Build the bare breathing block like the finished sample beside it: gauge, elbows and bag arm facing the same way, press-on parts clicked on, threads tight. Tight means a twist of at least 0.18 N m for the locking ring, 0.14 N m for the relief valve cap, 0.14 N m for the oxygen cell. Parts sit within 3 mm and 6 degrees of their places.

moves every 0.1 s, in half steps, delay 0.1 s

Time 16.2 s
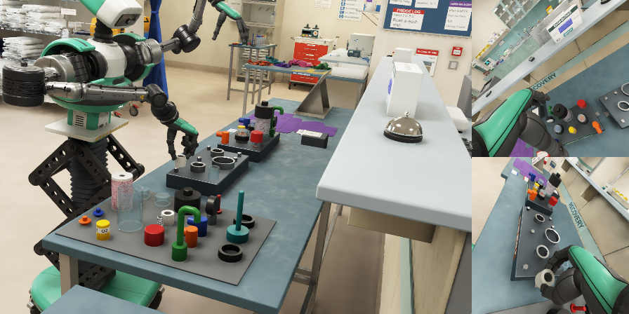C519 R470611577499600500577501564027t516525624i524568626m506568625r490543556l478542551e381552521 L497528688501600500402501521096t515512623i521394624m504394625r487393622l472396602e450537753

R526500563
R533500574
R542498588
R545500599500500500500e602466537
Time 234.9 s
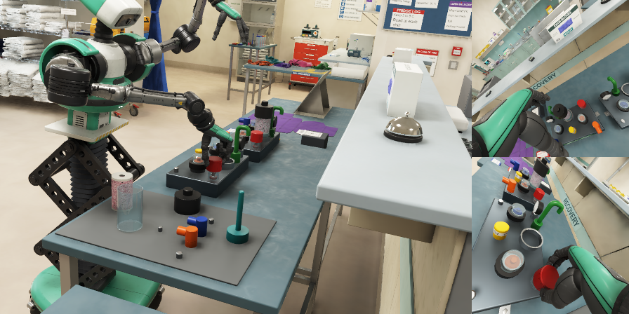C519 R494615576500600500587500549040t514519624i524574625m506573625r490540558l479540553e400553525 L497528688501600500402501521096t515512623i521394624m504394625r487393622l472396602e449537753

R497498503500586500500
R497498503499588499500t505519496r499501499l500501499e520504508
R497498503499596499500
R497498503499604499500
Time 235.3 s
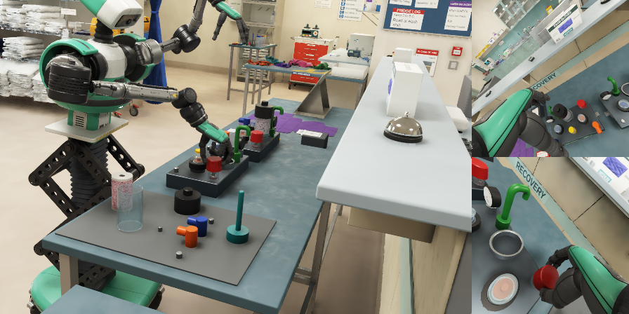C519 R494615576500600500599500488040t515519624i524574626m506573625r490541556l478541551e404552526 L497528688501600500402501521096t515512623i521394624m504394625r487393622l472396602e449537753

R499498504499606499500r500502499
R500498506500606500500e584494548
R500498506500606500500e589484560
R500498503497608500500t502515497i499490498m500492498
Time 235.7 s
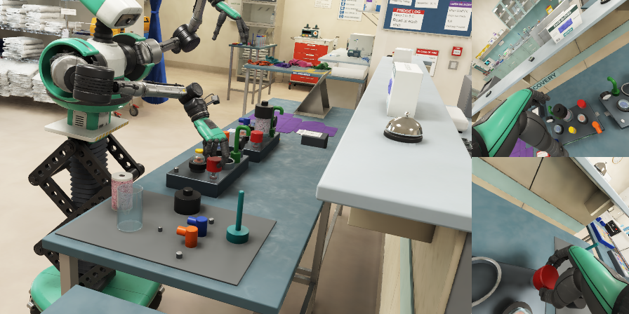C519 R494615576500600501564500423040t515519624i523574626m506573625r490543556l478542551e419551535 L496528688501600500402501521096t515512623i521394624m504394625r487393622l472396602e449537753

R500498503497608500500t501506499i500496499m500497499e576504565
R502498504499602501500t500499500i500501500m500501500r500499500e565498563
R502498504499568501500m500501500e541490544
Rt501498500i500502500m500501500
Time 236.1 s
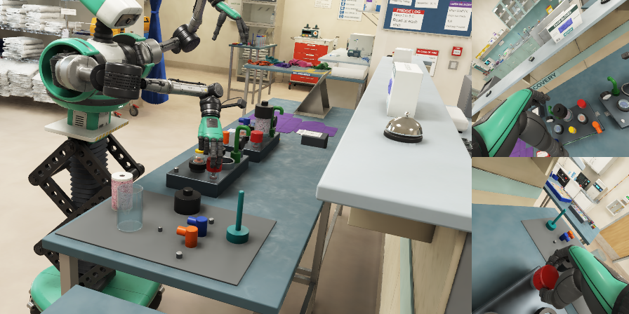C519 R494615577500600500503500400043t514517624i524576626m506576625r490542556l478542551e432551546 L497529688501600500402501521096t515512623i521394624m504394625r487393622l472396602e449537753

R499498501499506499500t501498500i500502500m500501500
Rt501495500i500506500m500504500r500500501l500500501
Rt500494500i500507500m500508500r500498503l500499503
Ri500505500r500499506l501497504
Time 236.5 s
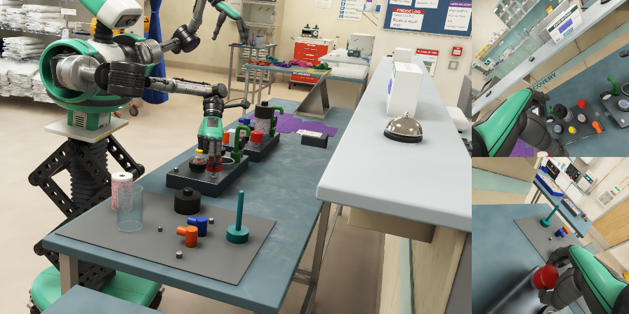C519 R494615577500600499500499400052t515513624i524581626m506580625r490541557l478541552e432550547 L496528688501600500402501521096t515512623i521394624m504394625r487393622l472396602e449537753

Rm500504500r500499504l501498505
R501500499500496500500r500500503l500499502
R501500499500462500500r500501504l500500502
R499498499500422500500l500500502e456482456
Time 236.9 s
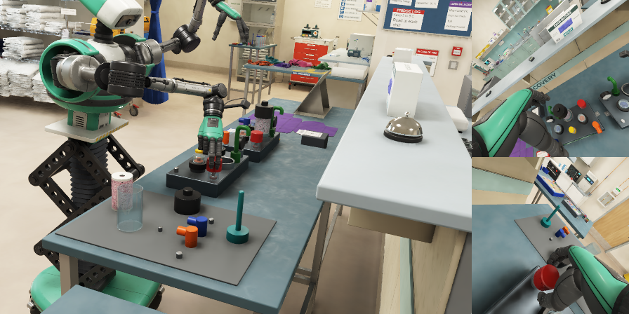C519 R494615577500600499510499401058t515511624i524583626m506584625r490540562l478539556e431550545 L497528688501600500402501521096t515512623i521394624m504394625r487393622l472396602e449537753

R497498500500400500500
R497498500500394500500r500500502l501500502
R497502500501394501500r500499501e420498439
R500498500501394499500l500500502
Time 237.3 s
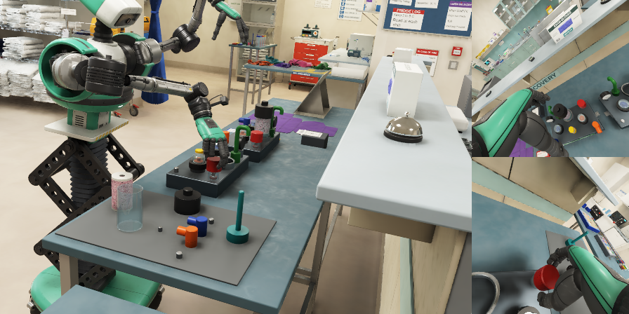C519 R494615577500600499574500433058t515510624i524583626m506584625r490541565l479539558e417548533 L496528688501600500402501521096t515512623i521394624m504394625r487393622l472396602e449537753

R500498500501394499500r500499501l500500501
R499498499500394500500l500500501e424504462
R499498499501400499500 Le500500500
R501498499503406500500
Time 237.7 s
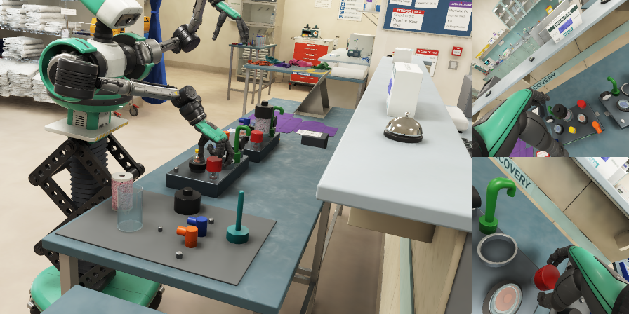C519 R494614577500600499600500502058t515510624i524583626m506584625r490540566l479539560e403549526 L496528688501600500402501521096t515512623i521394624m504394625r487393622l472396602e449537753

R501502499501412501500
R504496498501416499500
R501498499503418500500
R501498499503414500500
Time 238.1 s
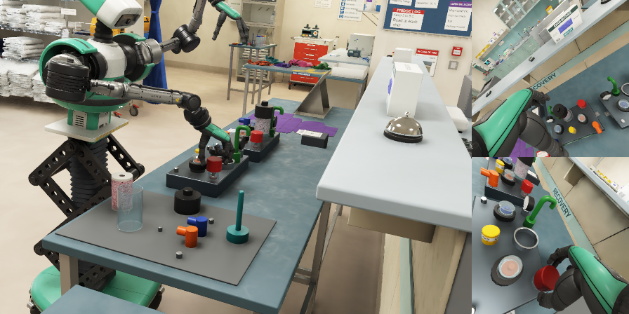C519 R494615576499600499581501559058t515510624i524583626m506584625r490540566l479539560e401552525 L497528688501600500402501521096t515512623i521394624m504394625r487393622l472396602e449537753

R501498499501406499500
R500500500501400499500
R501500501500396500500
R501500501500394500500
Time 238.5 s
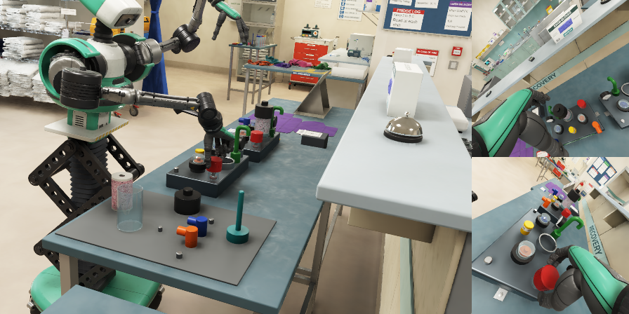C519 R494615576500600499525501597058t515510624i524583626m506584625r490540566l479539560e412556530 L496528688501600500402501521096t515512623i521394624m504394625r487393622l472396602e449537753

R501500501500392500500t500502501i500499500m500499500
R500500500500392500500t500508501i500494500m500493500e589502569
R500500500499392501500t500511500i500489500m500489500
R500498500497394500500t500505500i500498500m500498500r500500499
